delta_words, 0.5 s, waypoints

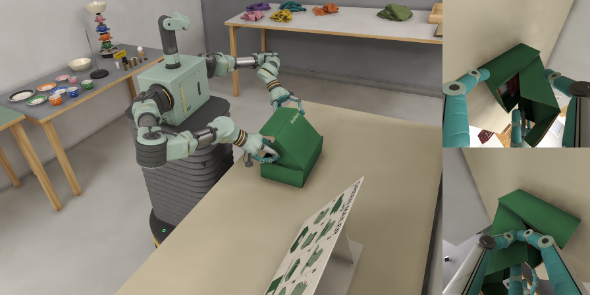R 140 759 994, 79 61 7, -44 48 76, 2, tips 0 -5 146, 6 5 146, -13 6 149. L 236 756 1250, 33 61 -72, 88 -48 0, 100, tips 0 58 146, 51 -29 147, -50 -29 146. Base. Camera 878, -5 58 82, 100 8 0

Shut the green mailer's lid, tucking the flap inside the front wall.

R right 2 down 2 near 1 tipaway 0 close 2t500505497i494496497m512494494 L right 63 up 3 away 14 tipnear 5 cw 17 tipleft 1 open 1t500500500i500500500m500500500 B500500500
